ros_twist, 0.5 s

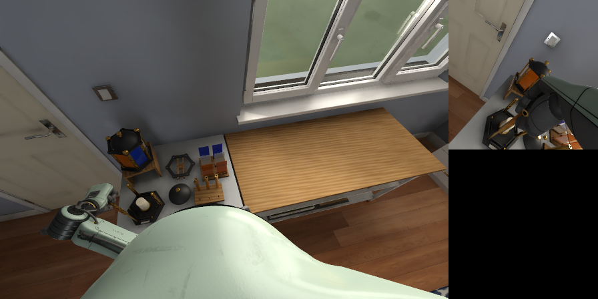R 427 407 1047, 4 1 -100, 100 4 4, 6, tips 19 42 148, 31 66 150, 8 69 150, -13 52 67. Base. Camera 101 -13 1787, 56 -10 -82, -18 -98 0

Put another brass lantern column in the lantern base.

twist: {linear: {x: 0.000, y: -0.001, z: -0.073}, angular: {x: 0.00, y: 0.00, z: 0.00}}
gripper: {position: 0.000}
thumb: {thumb_x: 0.000, thumb_y: 0.000, thumb_z: 0.000}
index: {index_x: 0.000, index_y: 0.000, index_z: 0.000}
middle: {middle_x: 0.000, middle_y: 0.000, middle_z: 0.000}
ring: {ring_x: 0.000, ring_y: 0.000, ring_z: 0.000}
cmd_vel: {linear: {x: 0.000, y: 0.000}, angular: {z: 0.000}}
